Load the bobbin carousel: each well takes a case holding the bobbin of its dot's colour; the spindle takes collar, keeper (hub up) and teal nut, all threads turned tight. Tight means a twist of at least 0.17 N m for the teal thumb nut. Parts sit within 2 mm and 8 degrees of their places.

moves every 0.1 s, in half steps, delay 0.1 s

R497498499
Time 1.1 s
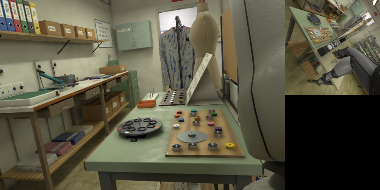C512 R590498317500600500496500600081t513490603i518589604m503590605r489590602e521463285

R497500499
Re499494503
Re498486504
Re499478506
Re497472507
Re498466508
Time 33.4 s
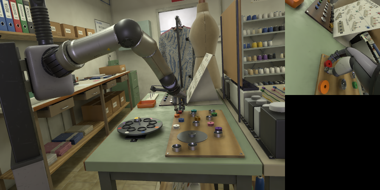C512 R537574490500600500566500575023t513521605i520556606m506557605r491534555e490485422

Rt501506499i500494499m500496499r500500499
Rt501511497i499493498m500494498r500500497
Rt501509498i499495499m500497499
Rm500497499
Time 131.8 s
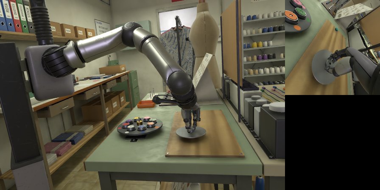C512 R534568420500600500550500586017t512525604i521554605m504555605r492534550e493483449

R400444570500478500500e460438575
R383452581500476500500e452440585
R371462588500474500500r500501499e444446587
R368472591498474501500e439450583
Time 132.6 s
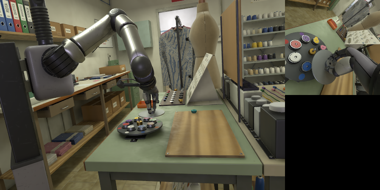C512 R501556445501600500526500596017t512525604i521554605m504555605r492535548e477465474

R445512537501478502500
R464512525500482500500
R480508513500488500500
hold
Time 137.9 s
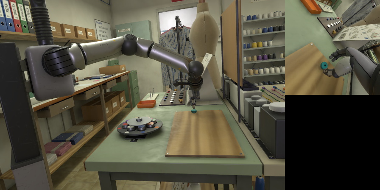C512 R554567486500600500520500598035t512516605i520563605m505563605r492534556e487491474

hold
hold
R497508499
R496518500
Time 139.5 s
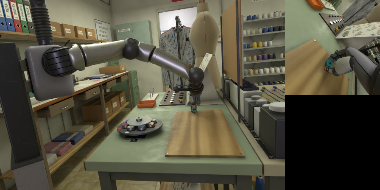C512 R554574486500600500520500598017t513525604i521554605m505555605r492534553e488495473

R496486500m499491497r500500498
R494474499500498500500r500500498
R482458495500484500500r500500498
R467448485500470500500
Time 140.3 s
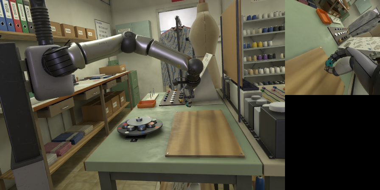C512 R545563481501600500489500599017t513525604i520554605m504554605r492534549e486487474

R428472465499426503500e493484507
R427476463499422503500e492488510
R424478463499418503500e487490517
R424482463500414500500i499492498r500501499e485480517
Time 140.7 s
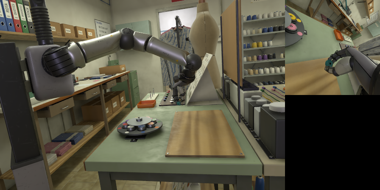C512 R534559475500600500448500586017t513525604i520554605m504554605r492535547e485484476

R424484463500412500500e483466511
R426486462499412503500e488446489
R426488462499414503500e495414447
R430488464499416503500e500400410
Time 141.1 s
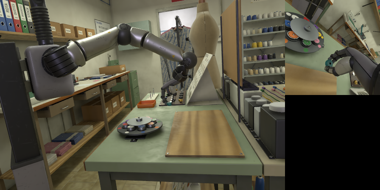C512 R521558469500600500414500552017t513525604i520555605m504555605r492536547e482476475

R429488467500414500500e499404390
R430490468502412499500e496420389
R430492468502412499500e491438397
R430494468501412497500e489450408
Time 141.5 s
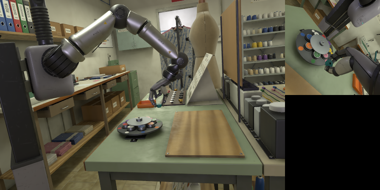C512 R511556463499600500401499513017t513525604i520555605m504555605r492536547e482464462

R428498468501416497500t500516495e487462416
R426500466502420499500e486468429
R429504467502426499500e486476440
R432510467502432499500e487482454
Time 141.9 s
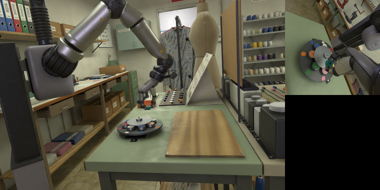C512 R498557457500600500408500461017t512525604i520554605m504555605r492536547e479456445

R443512474500438500500e492490465
R458512482500444500500e496496474
R475508490500460500500e499500484
R487504494e501502490
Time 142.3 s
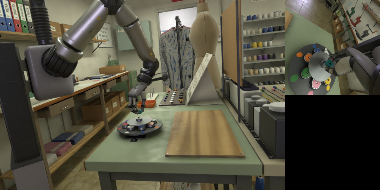C512 R490559453500600500425500434017t512525604i520554605m504555605r492536547e478455440

hold
hold
hold
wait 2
R498506501
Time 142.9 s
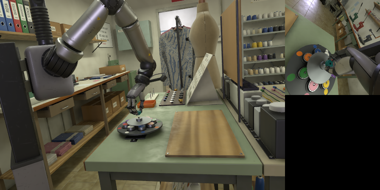C512 R490559453500600500427500431017t512525604i520554605m504555605r492536547e478455440

R498512501e510514494
R498516501e514518489
R500514500e514518484
Re510512489
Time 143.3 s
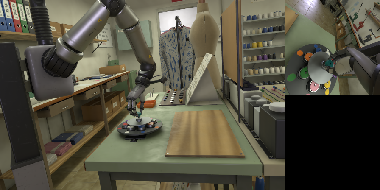C512 R490561453500600500427500431017t512525604i520554605m504555605r492536547e479456439

R498504501
hold
hold
R498498501500542500500t501513496i499494498m500493497e510528441
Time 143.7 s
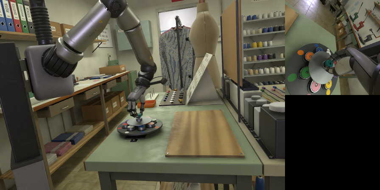C512 R490562453500600500427500431017t511525604i520554605m504555605r492536547e481458438

R497498502500586500500t500504499i500498499m500498499e511540408
R498498501500622500500t500499500i500501500m500501500
R498498501500634500500t501500500i500499500m500499500
R497498502498638501500t501501500i500499500m500499500
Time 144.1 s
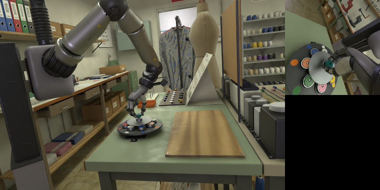C512 R490562453500600500402500481020t511523604i520555605m504556606r492536547e481463423

R498498504498638501500e467500422
R499498503500638500500i499499500
R498498501500638500500
R496500500501638502500t501503500e442474446
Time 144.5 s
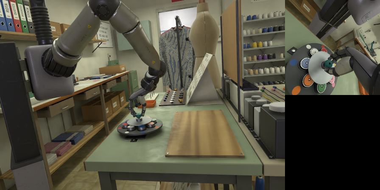C512 R490562453501600500418501557020t511523605i520555606m504555606r492536547e474463410

R496500500501636502500e445458476
R497498499500628500500t502504499e450452496
R497498499498616501500e456456502
R497498499498604501500t504505499e465462508
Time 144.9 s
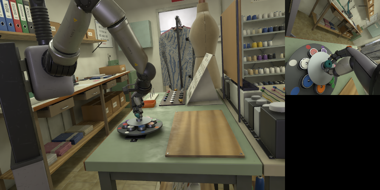C512 R490562453500600501478499597020t509522605i519555606m504555605r492536547e466456407

R497500499498588501500t504506499e475468513
R497500499497576499500t504507499e482472521
R496500500497568499500e487476520
R496500500497560499500t504501499i500505500m500505500e491480520
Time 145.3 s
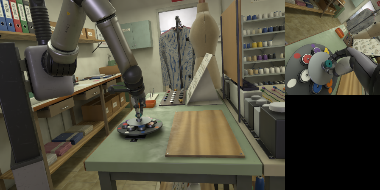C512 R490562453500600501521499598020t510523605i519555606m504555605r492536547e463452409

R496500500497540499500i500505499e498484523
R498500501499510498500t505500499i500505499e512484542
R501498502500462496500t502499499i500502500e535482589
R502498503501420497500t499497500r500500501
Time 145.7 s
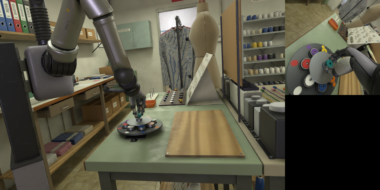C512 R490562452501600500536500593025t515523603i519560605m504560606r492536547e464448417

R499500506500386500500t498497501r500499502e557504625
R495502503499364503500t498498501i500499500r500499502
R492502503498352504500r500499504e548528572
R493500500498346504500m501500500r500499505e539534520
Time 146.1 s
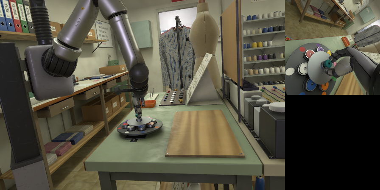C512 R490562453501600501467500594028t513519604i519560605m504560606r492535549e473450434

R494500499499344503500e533536484
R499498498498344501500r500499503e531540466
R502498499499344498500e530540472
R504498500501344497500r500500501e528540480
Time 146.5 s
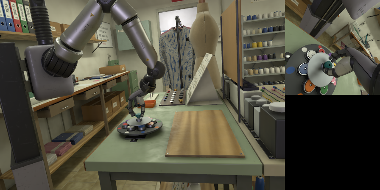C512 R489562453498600500406498533029t513518605i519560605m505560606r492534554e478456431

R504500502501344497500e526538488
R504500502501344497500i500499500m500499500r500500502e521530499
R503498501501344497500t500503500m500498500r500500501e515518509
R501498502502344499500t501507499i500496500m500496499r500500499e509508514
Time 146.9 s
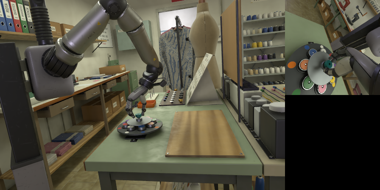C512 R489562453499600500410499457028t512519604i519559605m505559606r492534555e481460430

R501498502502376499500t500504500i500496500m500496500r500500501
R500498504i500499500m500499500r500500501
R499498503499498498500t500505499i500498499m500498499r500500499
R498498501499568498500t500510497i500496498m500496498
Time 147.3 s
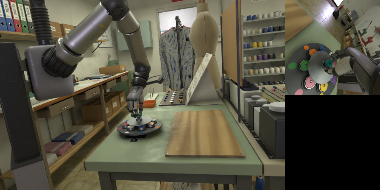C512 R490562453500600500451500413021t513523604i520557605m505556605r492534555e482461432

R500498500499616498500i500495498r500500497
R500498500500642500500t501511497i499494499m500494498e498528426
R500498500500652500500t503510497r500500498
R498498501500656500500i499494499r500500498
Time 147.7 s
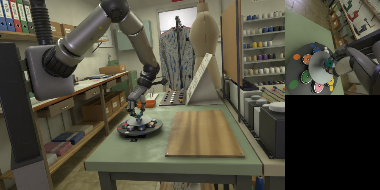C512 R490562453501600500406501466017t511525604i520555605m506554604r492534552e482465423

R498498501500658500500t504511498r500500498
R498498501501658502500m499495499r500500498
R498498501501658502500r500500498e439486418
R497498502501658502500e437458457
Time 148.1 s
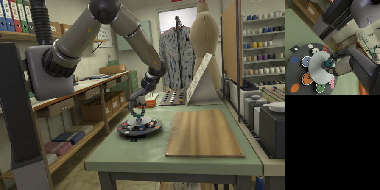C512 R490562453501600500415500552017t511525604i520555605m505554605r492534550e474466407

R497498502501648502500t505511497m500496499r500501498e444440490
R497498502498632501500t504509497i499496499m500498499e452440507
R497498499498618501500t504507498i499498500m500501500e459450510
R497498499498602501500t504506498i500499500r500501499e466460514
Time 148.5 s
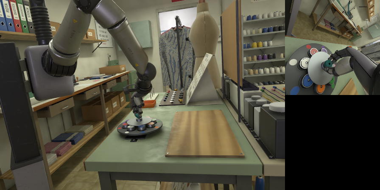C512 R490562453500600501476499597018t512522605i519554605m505553604r492535548e466456407

R496500498497586499500t504510497r500501500e476466518
R497500499497574499500t504513497i500497499m500497499e482472521
R496500500497568499500t504513497i499496499e487476520
R496500500498564501500t504514496i499494498m500495498r500500499e490480518
